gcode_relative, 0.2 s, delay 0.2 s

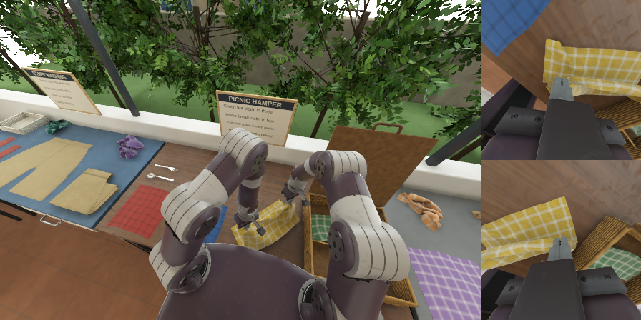R 461 -116 137, 0 0 -100, 67 -74 0, 3. L 284 66 134, 0 0 -100, 67 -74 0, 2. Base. Head 15 48. Camera 19 20 883, 64 17 -74, 26 -97 0

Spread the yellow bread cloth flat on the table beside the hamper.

T1 G91 G1 X8.2 Y13.4 Z-21.0 A-0.2 B-0.1 C0.7 S5.9
T2 G91 G1 X8.1 Y10.5 Z-20.6 A-0.1 B0.4 C0.7 S0.0
